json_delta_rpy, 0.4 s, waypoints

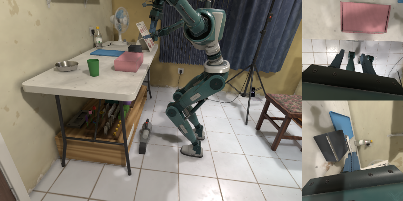R 572 -266 895, 93 19 -30, 29 6 95, 0. L 344 200 1017, 21 0 -98, 0 -100 0, 50. Base. Camera -39 1388 1153, 26 -84 -47, -95 -32 4

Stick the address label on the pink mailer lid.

{"right": {"position": {"x": -9.4, "y": 41.2, "z": 1.2}}, "left": {"position": {"x": 24.5, "y": 11.0, "z": -13.4}, "rotation": {"roll": 1.0, "pitch": -4.5, "yaw": -11.1}, "grip": 0.08}, "base": {"forward": 0.0, "left": -0.1, "turn_left": 0.0}}
